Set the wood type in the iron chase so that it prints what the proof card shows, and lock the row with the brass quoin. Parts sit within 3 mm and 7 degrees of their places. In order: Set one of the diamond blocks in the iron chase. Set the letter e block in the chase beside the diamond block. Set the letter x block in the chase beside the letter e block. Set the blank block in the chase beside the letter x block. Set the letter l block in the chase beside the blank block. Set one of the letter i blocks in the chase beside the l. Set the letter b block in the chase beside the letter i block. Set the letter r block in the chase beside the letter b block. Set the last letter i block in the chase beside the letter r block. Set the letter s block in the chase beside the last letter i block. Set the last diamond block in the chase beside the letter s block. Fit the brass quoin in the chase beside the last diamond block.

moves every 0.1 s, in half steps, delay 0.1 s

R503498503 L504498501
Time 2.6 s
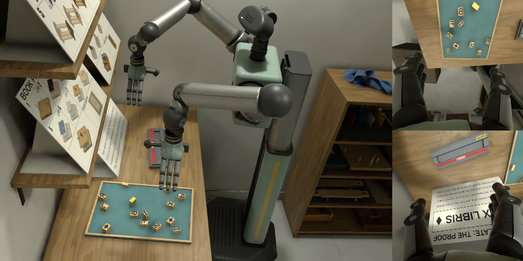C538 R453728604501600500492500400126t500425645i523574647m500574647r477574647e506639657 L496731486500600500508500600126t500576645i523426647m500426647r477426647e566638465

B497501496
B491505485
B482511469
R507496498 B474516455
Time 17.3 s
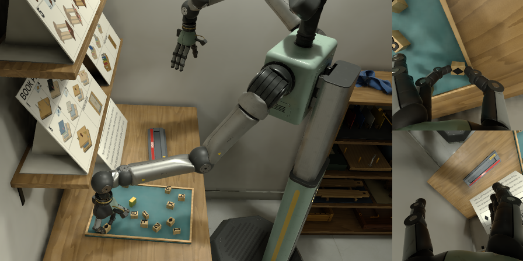C538 R505697630501600500446500416126t500425645i523574647m500574647r477574647e576608653 L439794472500600500449500414023t500522644i523405635m500481646r477404635e525730502

Lt500489497i500507504r500506504
Li500507504r500506504
L504484501i500507504r500506504
L504462501i500507504
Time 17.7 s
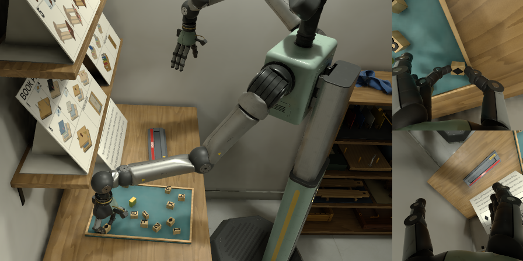C538 R505697630501600500446500416126t500425645i523574647m500574647r477574647e576608653 L439794472500600500449500414023t500522644i523413640m500481646r477411640e524730502

L506448513500502500500i500507504r500502501
L510444531500504500500
L517458558501510498500
L522478585501516498500r500501500
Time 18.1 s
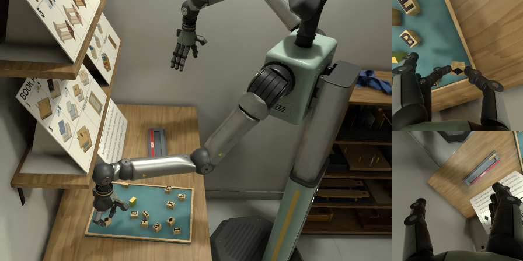C538 R505697630501600500446501416126t500425645i523574647m500574647r477574647e576608653 L440785475499600500448500415023t500522645i523421645m500481646r477416643e527731502

L526494601500518500500
L529498607500518500500r500502501
L528498604500518500500r500503501
R504498500 L528498604500518500500
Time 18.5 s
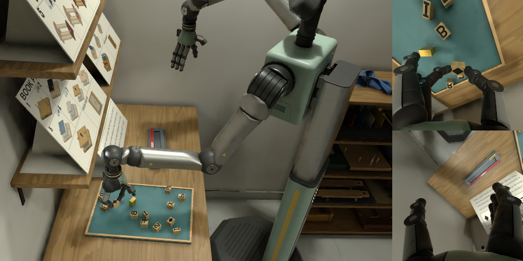C538 R505697630501600500446500416126t500425645i523574647m500574647r477574647e576608653 L445782495500600500437500422023t500522645i523422645m500481646r477417643e534737509

L528498604502520501500
L528498604503520499500r500503501
L527496606501518498500
L527498606500518500500e511504521
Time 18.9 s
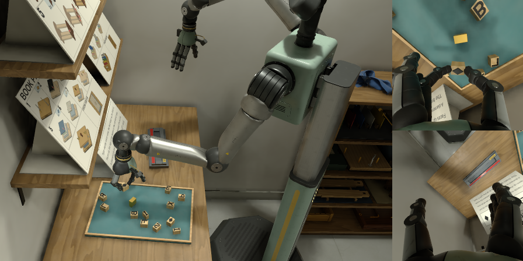C538 R505697630501600500446501416126t500425645i523574647m500574647r477574647e576608653 L451782518500600500427500432023t500522645i523422645m500481646r477420644e540740515

L526498603502518501500e509502522
L527498606502518501500
L527496606500518500500
L528496604500520500500
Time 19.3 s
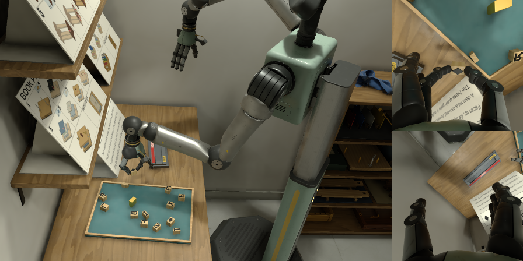C538 R505697630501600500446501416126t500425645i523574647m500574647r477574647e576608653 L456782541500600500418500442023t500522645i523422645m500481646r477422645e543741520

L527498606502520501500
L525498605502518501500
L527498606503518499500
L527498606501518498500
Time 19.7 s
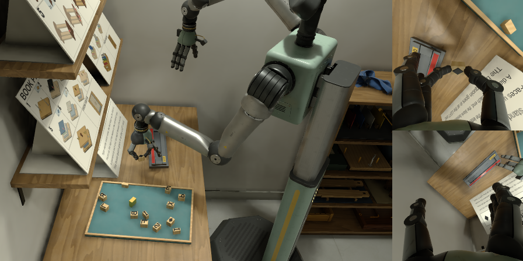C538 R505697630501600500446500416126t500425645i523574647m500574647r477574647e576608653 L462782564500600500411500455023t500522645i523422645m500481646r477422645e543740527

L528498604500518500500
L526500603502520501500
L528500604502520501500
L528498604502518501500
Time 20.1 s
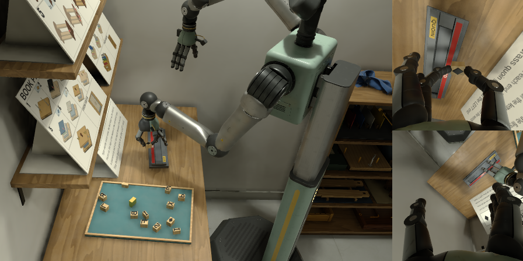C538 R505697630501600500446500416126t500425645i523574647m500574647r477574647e576608653 L468782587500600500405500468023t500522645i523422645m500481646r477422645e542738536

L528500604502518501500
L528500604500518500500
L524500592500516500500
L519498571502514501500
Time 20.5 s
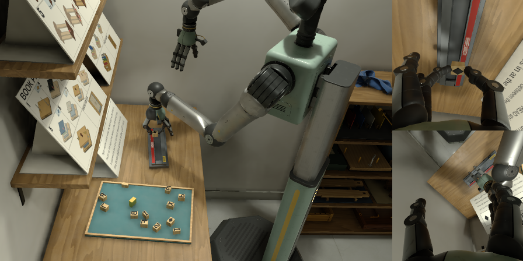C538 R505697630501600500446500416126t500425645i523574647m500574647r477574647e576608653 L474783609500600500402500481023t500522645i523422645m500481646r477422645e540733548

L512498543502508501500
hold
hold
hold
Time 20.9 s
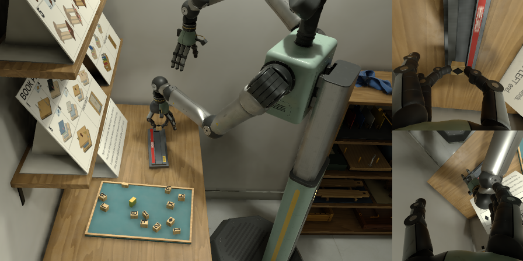C538 R505697630501600500446500416126t500425645i523574647m500574647r477574647e576608653 L476783620500600500401500488023t500522645i523422645m500481646r477422645e539730554

hold
hold
L501500498
hold
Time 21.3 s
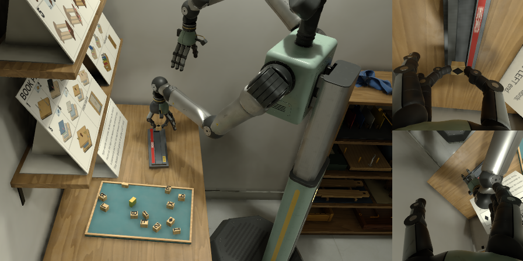C538 R505697630501600500446500416126t500425645i523574647m500574647r477574647e576608653 L476783620500600500401500488023t500522645i523422645m500481646r477422645e539730554

hold
hold
L497512503
L492524505500502500500
L493526506
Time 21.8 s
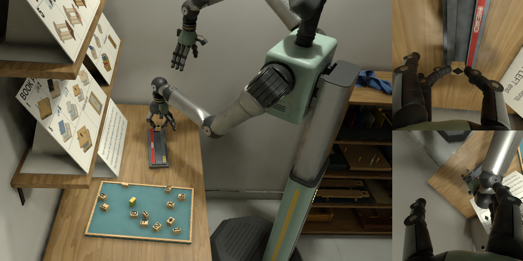C538 R505697630501600500446500416126t500425645i523574647m500574647r477574647e576608653 L475784620500600500401500488023t500522645i523422645m500481646r477422645e538730554

L496522505
L499518502
L501514498
L502508501
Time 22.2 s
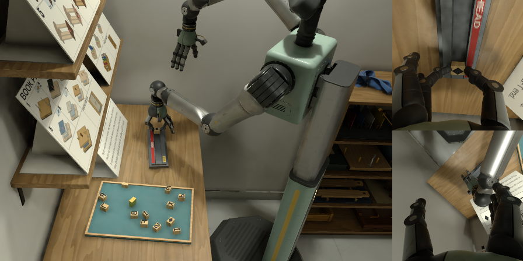C538 R505697630501600500446500416126t500425645i523574647m500574647r477574647e576608653 L474790621500600500401500489023t500522645i523422645m500481646r477422645e537729556

L500502504t500491497m500512496
L500498506t500497499m500504499
Lt500501500m500499500
L502496501
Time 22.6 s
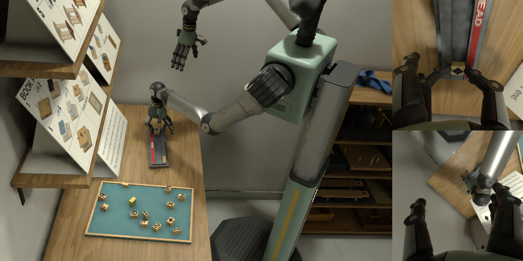C538 R505697630501600500446500416126t500425645i523574647m500574647r477574647e576608653 L474791622500600500401500488023t500522645i523422645m500481646r477422645e537728557

Lt500501500
Lt500501500m500500499
Lt500503500m500498500
Lt500505500m500496500
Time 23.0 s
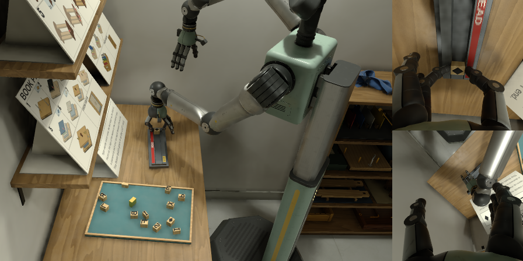C538 R505697630501600500446500416126t500425645i523574647m500574647r477574647e576608653 L474791622500600500401500488026t500523645i523422645m500479646r477422645e537728557

Lt500504500m500497500
Li500489494m500497500r500489494
L503478499i500486492r500483491
L504456495i500486492m500498501r500485491
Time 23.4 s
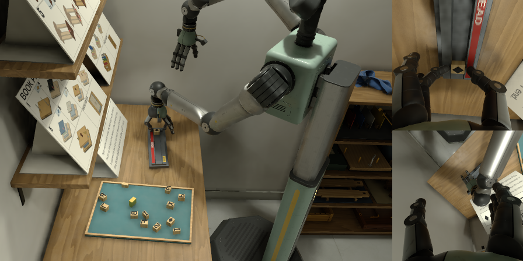C538 R505697630501600500446500416126t500425645i523574647m500574647r477574647e576608653 L474791622500600500401500489034t500527645i523420645m500476646r477421644e537728557

L509456465500488500500i500487491r500487491
L518470428500476500500t500501500i500489491r500491493
L523484402500468500500i500491493m500499500r500492494
L524492394500464500500i500494495r500495496e527540427
